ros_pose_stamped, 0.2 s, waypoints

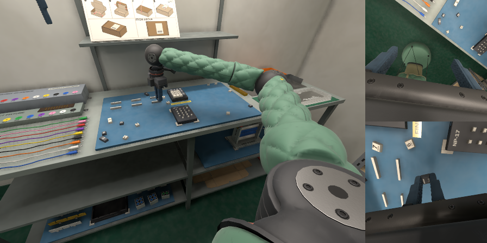R 753 -417 78, 0 0 -100, -100 6 0, 17. L 640 -27 436, 0 0 -100, 0 -100 0, 110. Base. Camera 129 -59 458, 62 -51 -60, -64 -77 0
right_pose: {position: {x: 0.7532, y: -0.4167, z: 0.0782}, orientation: {x: -0.685, y: 0.729, z: -0.002, w: 0.001}}
right_gripper: {position: 0.0167}
left_pose: {position: {x: 0.6400, y: -0.0268, z: 0.4365}, orientation: {x: 1.000, y: 0.000, z: 0.001, w: 0.001}}
left_gripper: {position: 0.1100}
base: {forward: 0.0000, left: 0.0000, turn_left: 0.000}

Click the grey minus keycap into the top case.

right_pose: {position: {x: 0.7080, y: -0.4533, z: 0.0747}, orientation: {x: -0.638, y: 0.770, z: 0.001, w: 0.001}}
right_gripper: {position: 0.0121}
left_pose: {position: {x: 0.6405, y: -0.0268, z: 0.4360}, orientation: {x: 1.000, y: 0.000, z: -0.001, w: -0.001}}
base: {forward: -0.0007, left: -0.0001, turn_left: 0.000}
